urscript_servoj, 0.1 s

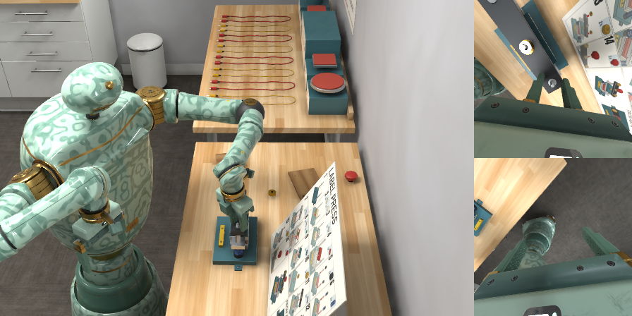R joints 125 64 -85 124 -115 136 -167, 359 -278 1143, 0 0 -100, 0 -100 0, 110. L joints 96 32 -89 106 122 -116 9, 468 131 954, 4 10 -99, 97 -25 1, 34. Torso joints 301. Base. Camera 1171 -887 2147, -45 65 -61, 84 55 -3
servoj([2.1891, 1.1236, -1.4810, 2.1618, -1.9997, 2.3818, -2.9198]) # right
rq_move(0) # right
servoj([1.6677, 0.5517, -1.5599, 1.8551, 2.1312, -2.0291, 0.1551]) # left
rq_move(175) # left
set_torso([0.301])
set_base([0.000, 0.000, 0.0000])

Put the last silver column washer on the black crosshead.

servoj([2.1896, 1.1241, -1.4806, 2.1627, -1.9994, 2.3823, -2.9196]) # right
servoj([1.7094, 0.5570, -1.5636, 1.8603, 2.1788, -2.0421, 0.1793]) # left
set_base([0.000, 0.000, 0.0002])
